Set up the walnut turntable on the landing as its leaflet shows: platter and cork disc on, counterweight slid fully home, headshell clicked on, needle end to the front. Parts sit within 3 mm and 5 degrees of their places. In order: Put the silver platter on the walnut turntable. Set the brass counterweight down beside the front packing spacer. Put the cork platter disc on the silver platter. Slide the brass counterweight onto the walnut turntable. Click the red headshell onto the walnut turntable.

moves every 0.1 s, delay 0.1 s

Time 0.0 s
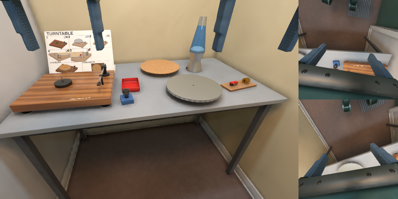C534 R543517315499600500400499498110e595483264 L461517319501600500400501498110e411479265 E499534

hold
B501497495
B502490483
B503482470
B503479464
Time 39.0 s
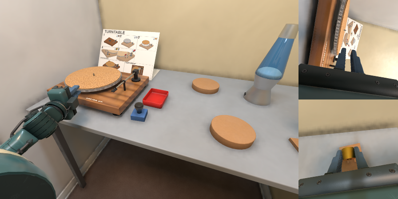C534 R662586322569572487482500402031e615545254 L425573379503504600501400504014e387588261 E526534

R501494500 L547503486510501498500
R501494499 L551504487510501497500
R501494499 L550504487510501497500
R501495499 L543503489509502498500
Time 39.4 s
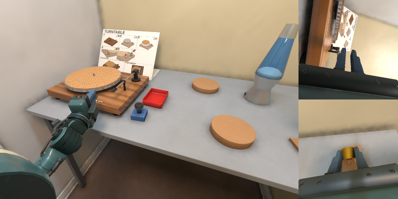C534 R663583321569572487482500402031e615544254 L447574372504489599497401489014e404606259 E526534

R501496500 L532502492507502499500
R500497500 L519502495504501499500
hold
L501501500
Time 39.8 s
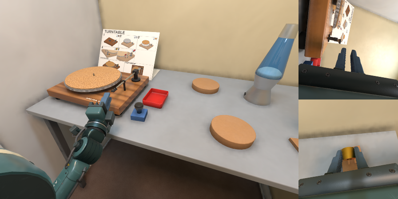C534 R663582321569572487482500402031e615543254 L460575368505480598495402481014e421615255 E526534

hold
hold
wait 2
L499500500
hold
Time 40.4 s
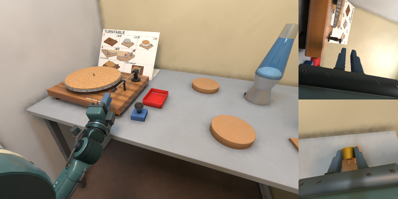C534 R663582321569572487482500402031e615543254 L460575369506481598495402481014e422615255 E526534

L499500500
hold
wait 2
B502503503
B505508508
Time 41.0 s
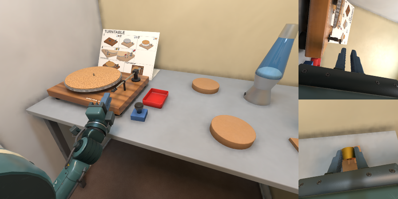C534 R663582321569572487482500402031e615543254 L459575369506481598495402481014e421615255 E526534

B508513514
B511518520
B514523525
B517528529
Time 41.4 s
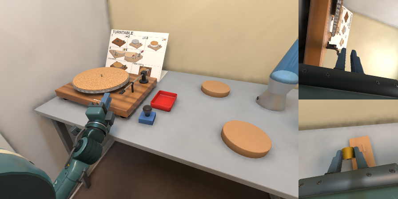C534 R663582321569572487482500402031e616543251 L459575369506481598495402481014e422615255 E526534

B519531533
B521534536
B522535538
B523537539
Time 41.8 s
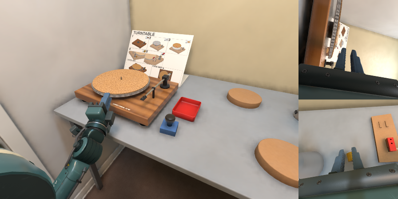C534 R663582321569572487482500402015e617543250 L459575369506481598495402481014e423615254 E526534

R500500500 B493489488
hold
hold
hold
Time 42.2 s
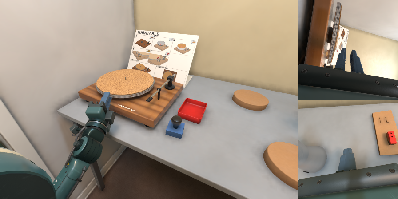C534 R663580321569571487481500402000e616543254 L460575369506480598495402481014e422615256 E526534

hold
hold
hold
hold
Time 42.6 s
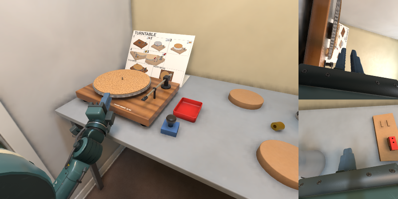C534 R663581321569572487482500402000e615543254 L459575369506480598495402481014e421615256 E526534

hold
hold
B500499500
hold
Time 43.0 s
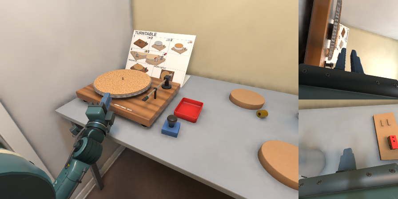C534 R663581321569571487482500402000e616543254 L459575369506481598495402481014e421615255 E526534

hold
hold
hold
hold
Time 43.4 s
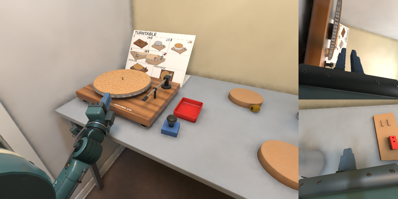C534 R663581321569571487482500402000e616543254 L459575369506481598495402481014e421615255 E526534

hold
B500501501
B502504504
B506510510
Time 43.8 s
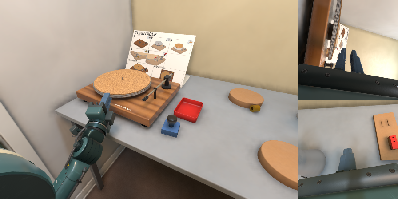C534 R663582321569572487482500402000e616543254 L459575369506481598495402481014e421615255 E526534

B511517517
B514524523
B516529527
B518532531
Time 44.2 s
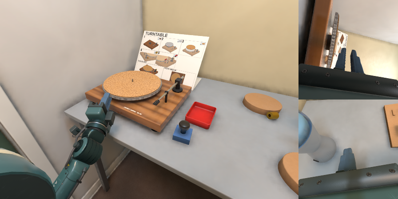C534 R663582321569572487482500402000e615543254 L459575369506481598495402481014e421615255 E526534

B519534533
B520535534
B519534533
B518531531
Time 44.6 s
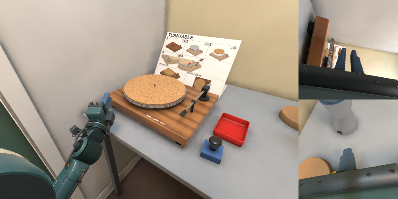C534 R663581321569571487482500402000e617543250 L459575369506481598495402481014e423615254 E526534

B515527527
B513522521
B509516515
B505509509
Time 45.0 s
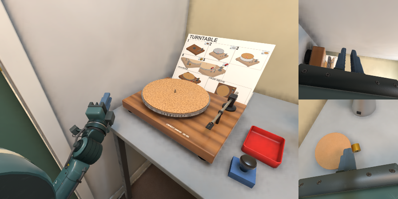C534 R663581321569571487482500402000e616543252 L459575369506481598495402481014e422615255 E526534

hold
hold
hold
hold
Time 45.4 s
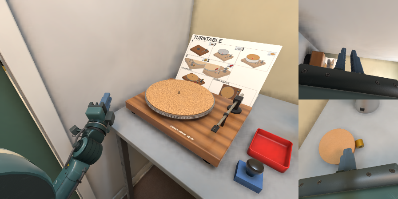C534 R663581321569571487482500402000e615543254 L459575369506481598495402481014e421615255 E526534

hold
R498503496500499499500
R495507492
R491511486500498499500
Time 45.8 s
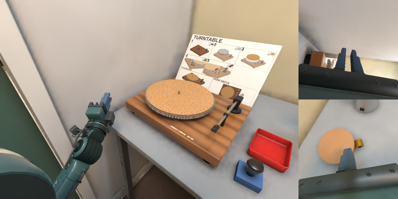C534 R663582321569571488482500402000e616544253 L459575369506481598495402481014e421615255 E526534

R487512483500498499500
R488511484499499499500
R492507489
R496504494500500500500
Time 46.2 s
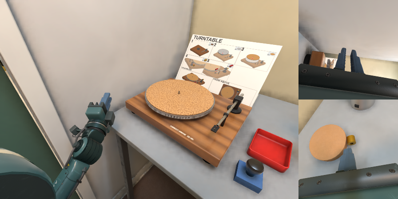C534 R658587314571570489485500401000e621546245 L459575369506481598495402481014e421615255 E526534

hold
hold
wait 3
R501499500
hold
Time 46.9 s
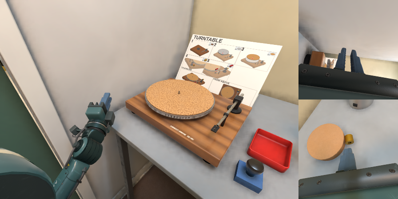C534 R657587313571570489485500401000e622547244 L459575369506481598495402481014e421615255 E526534

hold
hold
R504507499
R508514498
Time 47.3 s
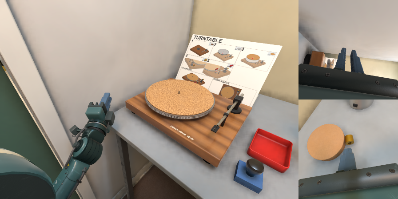C534 R658587313571570489485500401000e622547244 L459575369506481598495402481014e421615255 E526534

R513523496
R516527495
R517525495
R517518495
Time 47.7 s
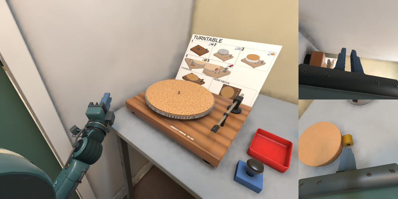C534 R664597311571570489484500401000e622550242 L459575369506481598495402481014e421615255 E526534

R518509495
R520504493
R522501492
R522500492
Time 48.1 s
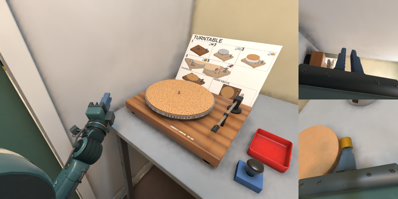C534 R672601309571570489485500401000e622552241 L459575369506481598495402481014e421615255 E526534

R521500492
R521500492
R521500492
R520499492
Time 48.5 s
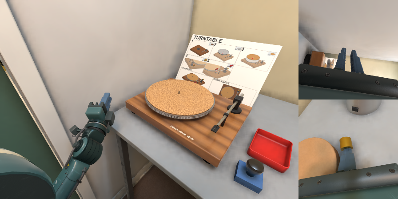C534 R680601305571570489485500401000e623553239 L459575369506481598495402481014e421615255 E526534

R516498494
R510496496500500500540
R503490499500500500540
R499483500500500499540e502491498
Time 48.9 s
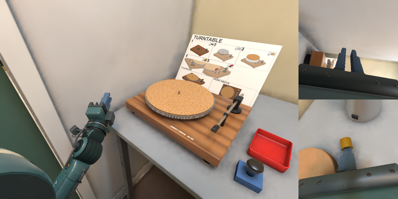C534 R687600303571570489485500401000e624552238 L459575369506481598495402481014e421615255 E526534

R497482500500500499540e502490497
R497486500500500500534e502492500
R498493500
hold
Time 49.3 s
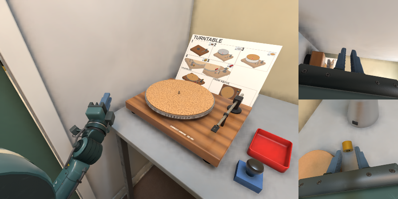C534 R686594303571570489485500401034e624549237 L459575369506481598495402481014e421615255 E526534

hold
hold
hold
R504502500
R509504500
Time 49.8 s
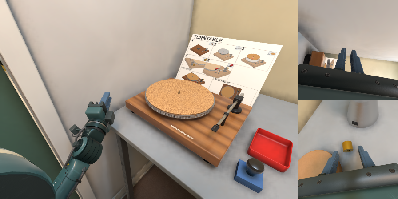C534 R686593303571570489485500401050e624548237 L459575369506481598495402481014e421615256 E526534

R514508500
R515511500
R513513500
R510513499
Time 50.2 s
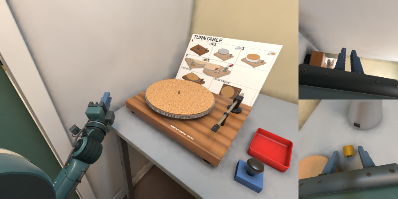C534 R692597303571570489484500401050e623549240 L459575369506481598495402481014e421615256 E526534

R506510500
R504507499
R502503500
hold
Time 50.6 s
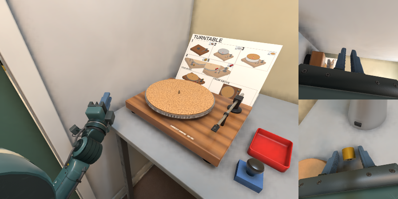C534 R694601302571570489485500401050e622551242 L459575369506481598495402481014e421615256 E526534

hold
R500500500500500500460
R500500500500500500460
R500500500500500500460
R500500500500500500460
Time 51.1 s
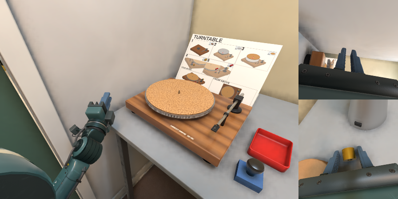C534 R694601303571570489485500401045e622552242 L459575369506481598495402481014e421615256 E526534

hold
hold
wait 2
R500494500
R499487500
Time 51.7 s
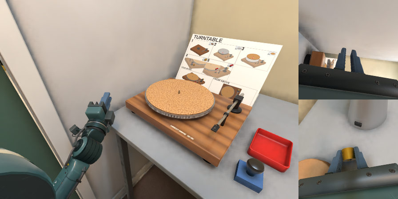C534 R694601302571570489485500401030e622552242 L459575369506481598495402481014e421615256 E526534

R497477501500499500500
R492472504500497501500
R480475511501493502500
R467482518502490503500
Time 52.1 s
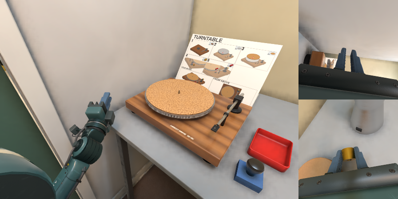C534 R692591304570571492488500401030e623548240 L459575369506481598495402481014e421615256 E526534

R459487522503487503500
R454489524503486503500e504493490
R452489525503485503500
R451489525503485503500
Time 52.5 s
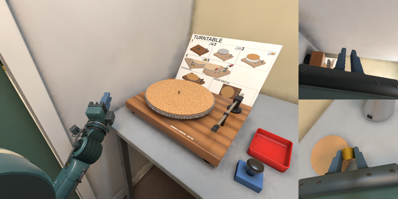C534 R674585314568573509508505400030e626546235 L459575369506480598495402481014e421615256 E526534

R451490525502485503500
R451489525502486503500
R450489525502486502500
R450489524502487501500
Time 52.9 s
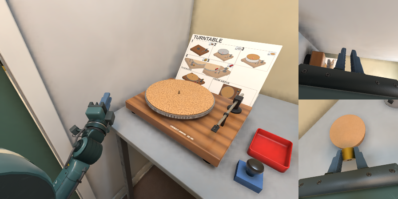C534 R655581323562575523526508404030e625544235 L459575369506481598495402481014e421615255 E526534

R451488523502487501500e496495513
R452488523502488501500e494494513
R451488523502488500500e492494517
R451488522501488499500e490496520
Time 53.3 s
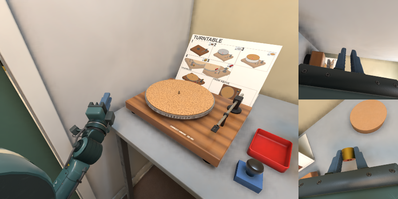C534 R631576334554575538546512412030e623543241 L459575369506481598495402481014e421615255 E526534

R451488522501489499500e488493521
R451488521501490498500e486492523
R451488521500491497500e484494524
R451488520500491497500
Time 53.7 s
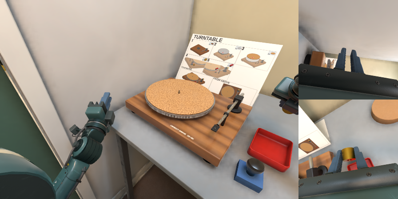C534 R610570344549573548560511421030e618540250 L459575369506481598495402481014e421615256 E526534

R451490520499492497500
R451490519499493496500
R452491518498494495500
R456493515498496494500
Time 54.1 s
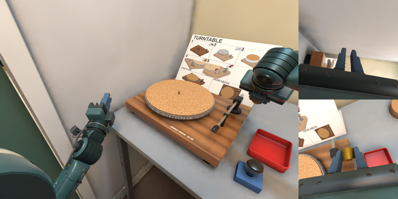C534 R589567352547571552569507428030e608538262 L459576369506481598495402481014e422615255 E526534

R466495511498497495500
R478496507499498497500
R490498504
R497500501500500499500
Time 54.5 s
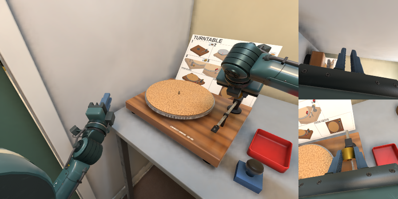C534 R577565357549570552572500431030e598535271 L459576369506481598495402481014e422615255 E526534

hold
hold
hold
R508500507
R517501516
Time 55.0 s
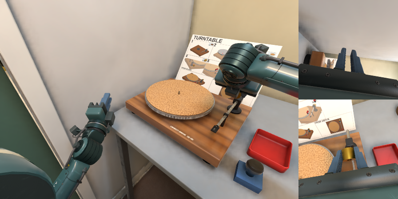C534 R576565357550569552572500431030e597535271 L459576369506481598495402481014e422615255 E526534

R525503525
R531503531500500500500
R534503533
R534504532
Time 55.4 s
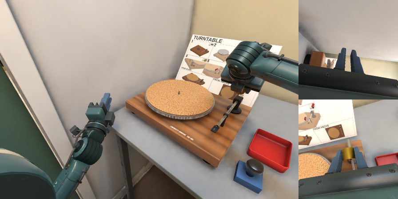C534 R586566367550570551572500430030e595536273 L459576369506481598495402481014e422615255 E526534

R530508529
R524513524
R515519516
R507522508
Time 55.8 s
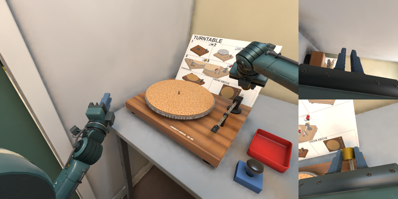C534 R598569378550570551572500430030e587539278 L459576369506481598495402481014e421615255 E526534

R502519502
R500513500
R499507499
R499502500500501500500
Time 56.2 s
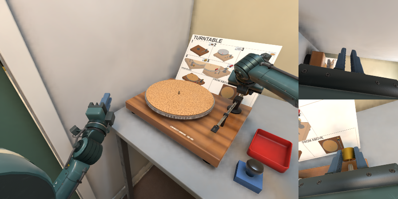C534 R600578381550570552572500431030e585543279 L459576369506481598495402481014e421615255 E526534

R500499500
hold
hold
R499499498500499500500
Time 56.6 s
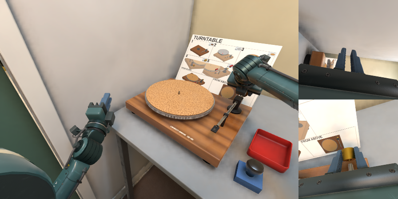C534 R600579381550570551571500430030e585543279 L459576369506481598495402481014e422615255 E526534

R497499497
R496500496
R495500495
R495500495e505496497 Le500501500
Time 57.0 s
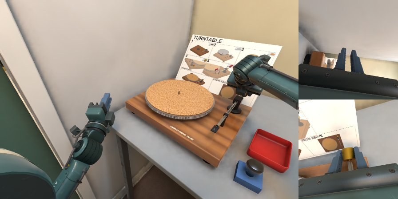C534 R599579380550570552572500431030e587543278 L459576369506481598495402481014e422615255 E526534

R496499496
hold
R498498498
hold
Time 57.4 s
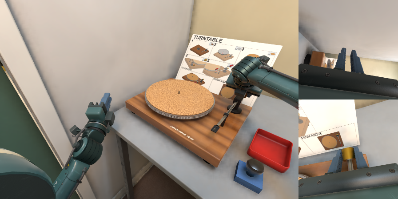C534 R598579378550570551572500430030e588542277 L459575368506481598495402481014e421615255 E526534

hold
R496498496
R493499492
R490499489
